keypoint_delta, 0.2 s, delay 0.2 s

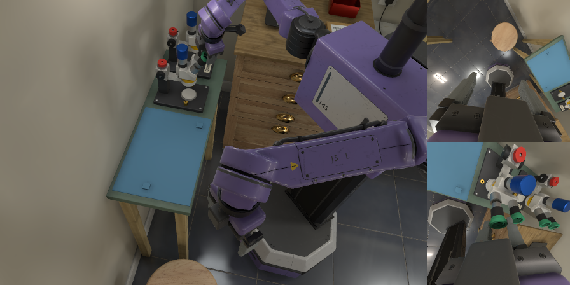R 28 746 847, -5 94 34, -39 -33 86, 36. L 69 607 216, 0 100 0, -53 0 85, 94. Camera 1012, 5 83 55, 100 -6 0

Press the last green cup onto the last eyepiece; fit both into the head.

R493510501496497509504503492 L500500500
